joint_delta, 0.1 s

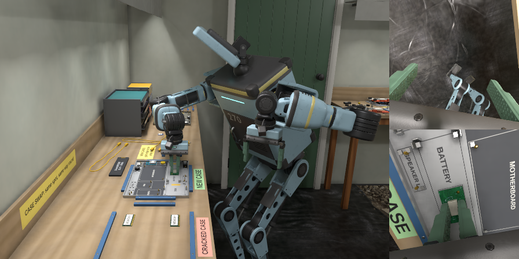R joints 106 9 -84 90 76 -93 20, 478 21 19, 0 0 -100, 86 -51 0, 13. L joints 137 90 -93 135 -80 100 -106, 333 389 153, 0 0 -100, 47 -88 0, 110. Torso joints 364. Base. Camera 1121 1215 591, -50 -82 -28, -85 52 1

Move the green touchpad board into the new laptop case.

R500502499505496502503510 B500500500
